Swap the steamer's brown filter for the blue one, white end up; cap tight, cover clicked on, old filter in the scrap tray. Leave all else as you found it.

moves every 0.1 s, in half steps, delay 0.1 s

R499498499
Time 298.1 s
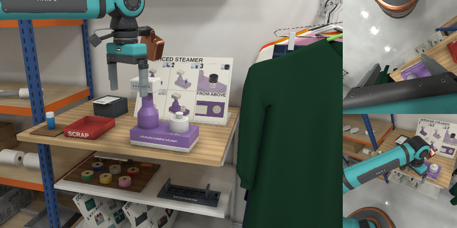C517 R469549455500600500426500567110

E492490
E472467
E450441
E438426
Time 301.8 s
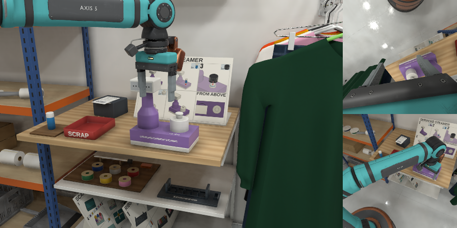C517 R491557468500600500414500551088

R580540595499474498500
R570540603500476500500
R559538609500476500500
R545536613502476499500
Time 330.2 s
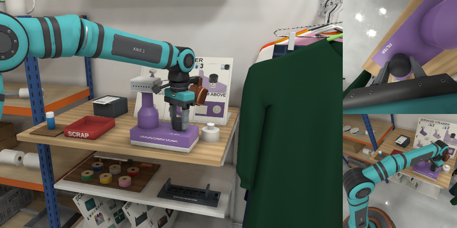C517 R505592506500600500441500581049

R498498499500420500490
R498498499500384500490
R499498499500364500500
R500498500500358500500
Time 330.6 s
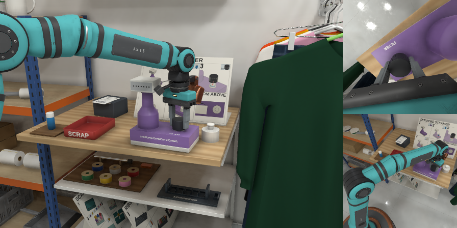C517 R505592506500600500413500549049

R498498501501356502500
R498498500500368502500
R498498500500410500500
R498498500500452500500
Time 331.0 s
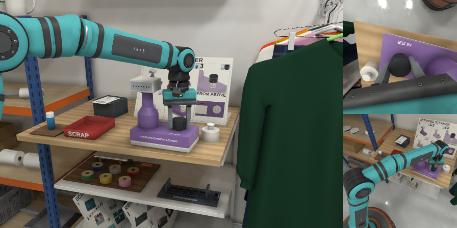C517 R505592506500600499403500474049

hold
hold
hold
R498498499500500500513
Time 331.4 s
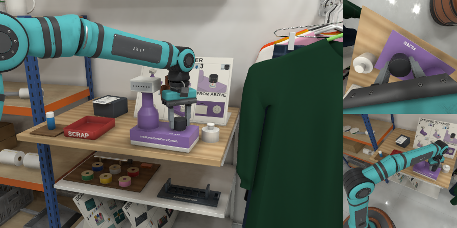C517 R505592506500600499408500462049

hold
hold
hold
hold
R498498499500532500500
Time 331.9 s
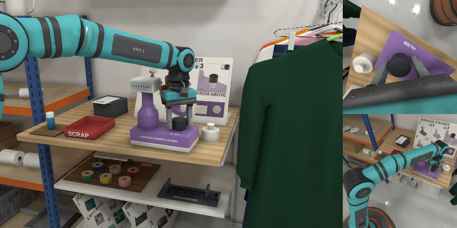C517 R505592506500600499408500462062

R498498499500574500500
R498498499500612500500
R498498500500632500500
R498496500500640500500
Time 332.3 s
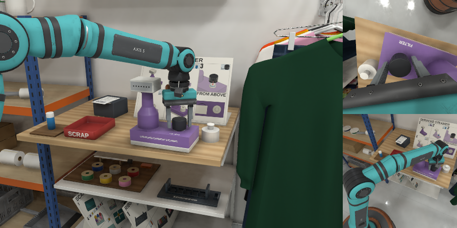C517 R505592506500600499400500501062

R498496498500642498500
R497496499499634498500
R497498499499596498500
R499498498500556500460
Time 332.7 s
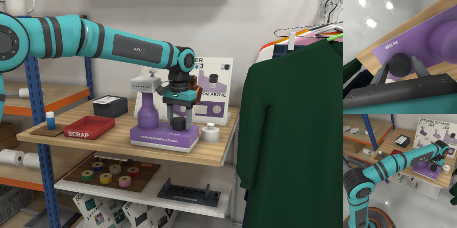C517 R505592506500600499429500571062

R499498499500522500460
R498498499500496500460
R498498499500450500490
R498498499500404500490
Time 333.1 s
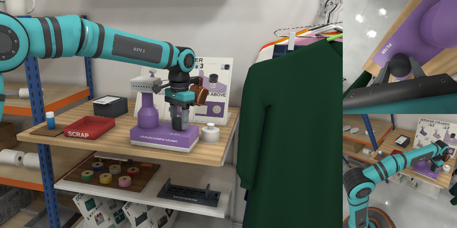C517 R505592506499600499439500579049

R498498499500372500490
R499498498501360502500
R497498499501358502500
R497498499501356502500
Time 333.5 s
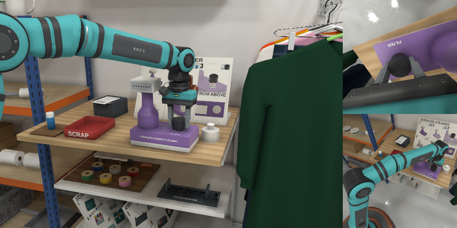C517 R505592506500600499403500523049

R498498500502382502500
R498498500502424502513
R498498500501462502500
hold
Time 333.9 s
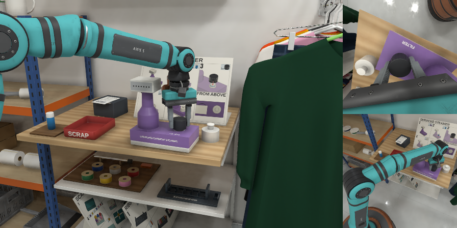C517 R505592506500600500407500463062

R498498499500524500500
R498498499500572500500
R498498499500612500500
R499496498500634500500
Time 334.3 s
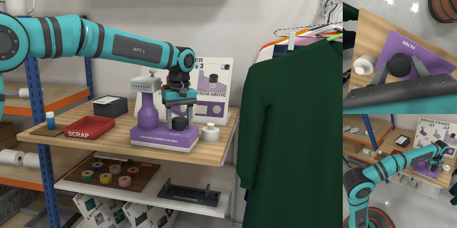C517 R505592506499600500402499480062

R498496498500642498500
R498496498500644498500
R498498499499636498500
R497498499500602500500
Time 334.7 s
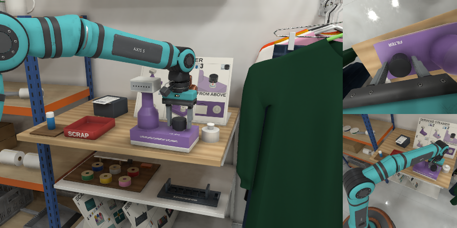C517 R505592506500600500417500556062

R497498500500560500460
R499498499500526500460
R498496499500500500460
R498498499500454500490
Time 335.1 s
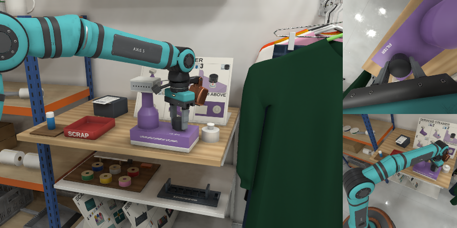C517 R505592506500600500441500581049

R498498499500408500490
R498498499500374500490
R499498499500360500500
R500498500500358500500
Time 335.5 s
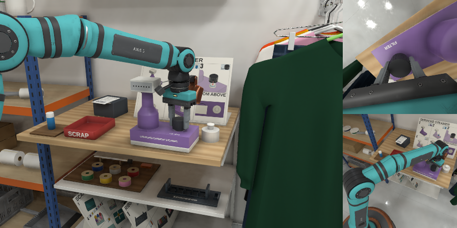C517 R505592506500600500410500544049

R498498501500360500500
R498496500500390500500
R498492500500432500500
R498492500500468500500
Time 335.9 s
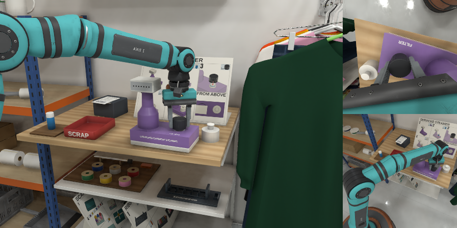C517 R505592506500600499403500474049

R498492499
hold
hold
hold
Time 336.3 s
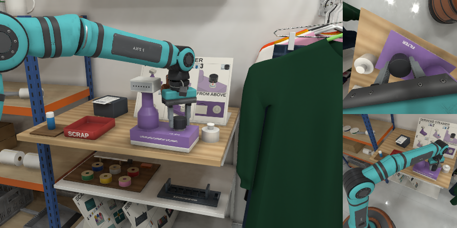C517 R505591506500600499406500465049

R498476499
R498452499
R500424500
R503408503500502500500
R519408518500506500500
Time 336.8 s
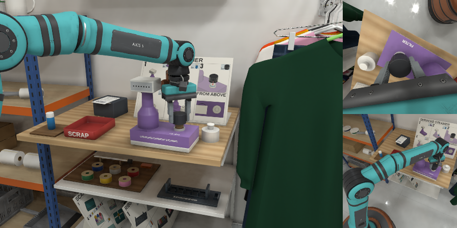C517 R505584506500600500406500466049

R538418537500512500500
R559442561500516500500
R576466582500518500500
R589490592500520500500
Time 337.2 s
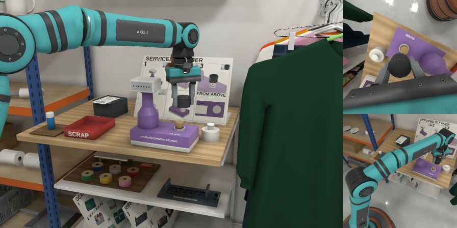C517 R511571512500600500404500472049

R598510596500520500500
R601530589500520500500
R599550579500520500500
R588578562500518500500
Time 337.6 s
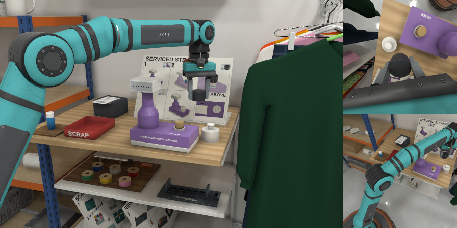C517 R527573527499600499402499483049

R572602546500516498500
R549622529500514498500
R528628517502512498500
R513620509502510498500
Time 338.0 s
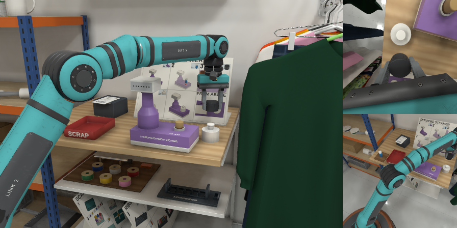C517 R539590535499600499400499492049

R506602502
R500576500
R498550500
R498526500
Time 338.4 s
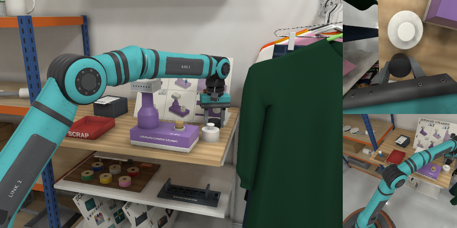C517 R540606536500600500400500495049

R498510500500500500500
hold
hold
R498502500500500500519
hold
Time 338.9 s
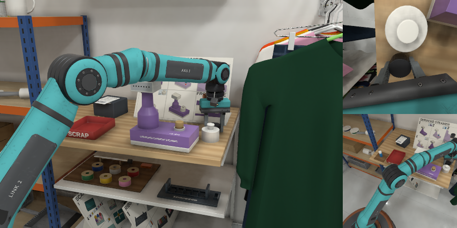C517 R540609536500600500400500495049

hold
R498496498
R498484498
R498466498
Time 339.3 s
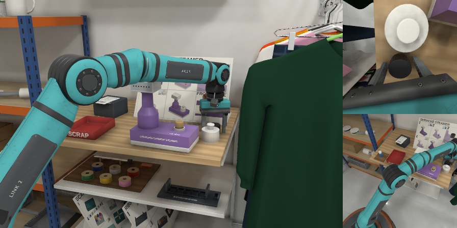C517 R540609536500600500400500495068

R496440494
R489414487
R473400471500500500484
R454400450
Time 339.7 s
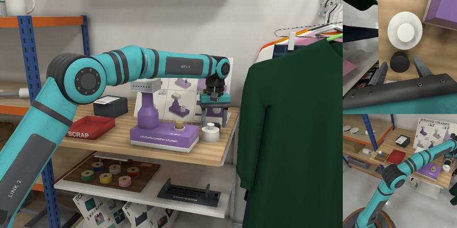C517 R539600535500600500400500495068

R435408433
R420422422
R408436421
R400450421
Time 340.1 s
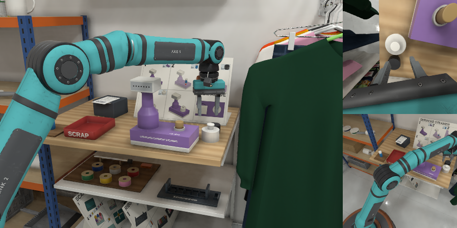C517 R529586524500600500400500495052

R394466423
R394482425
R405498431
R429508444
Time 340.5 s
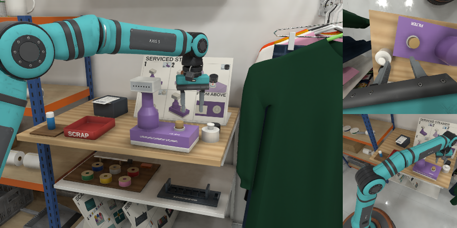C517 R513581512500600500400500495052

R454512462
R475508479
hold
hold
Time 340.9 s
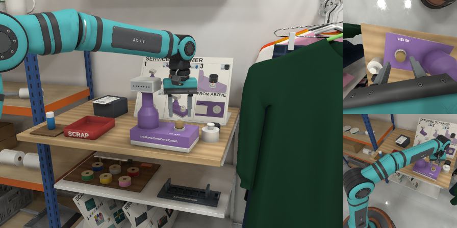C517 R505583506500600500400500495052

R498498498
hold
R500500498
R500510498
R500522498
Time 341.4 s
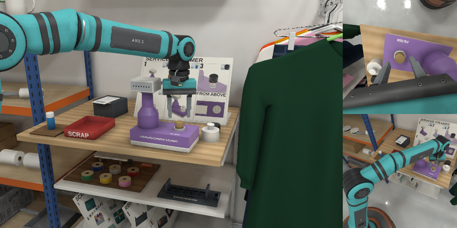C517 R505583506500600500400500495052

R500532498
R498536498
R498534498
R498528498
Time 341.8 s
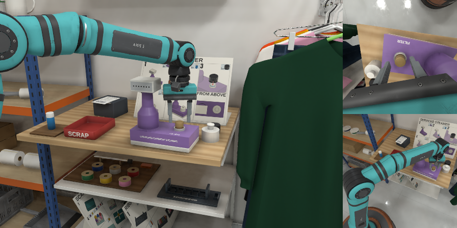C517 R505589506500600500400500495052

hold
R498506500
hold
R498498500500500500460
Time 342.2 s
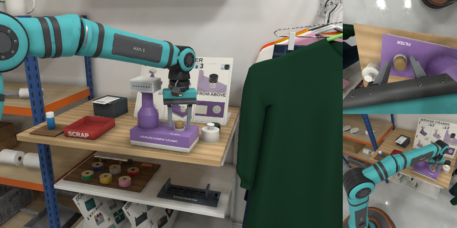C517 R505591506500600500400500495052

R498498498500500500460
R498498498500500500460
R498498498500500500469
R498494500
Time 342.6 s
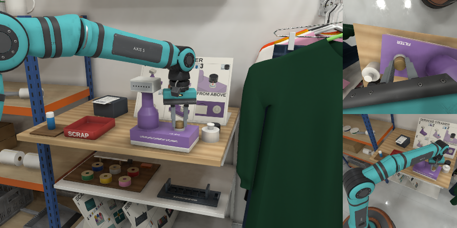C517 R505591505500600500400500495028

R498476500
R498450500
R498416498
R500388500
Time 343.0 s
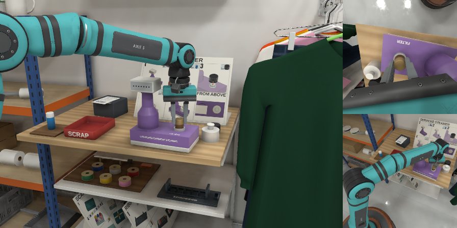C517 R505585506500600500400500495028

R500370504
R499362514500498500500
R497360528
R492364546500498500500
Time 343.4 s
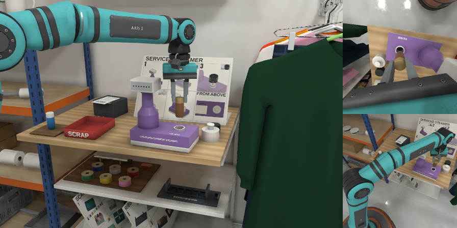C517 R505564507500600500400500494028

R478378565500498500500
R461394582
R434426592
R414456595
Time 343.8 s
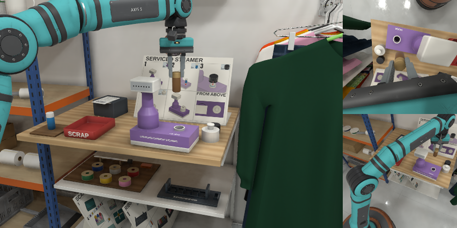C517 R501547519500600500400500494028

R392490585
R379514574
R372534558
R371544548
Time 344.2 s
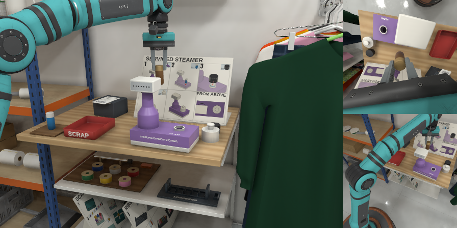C517 R483547532500600499400500494028

R369552536
R370560528
R370564522
R371566518
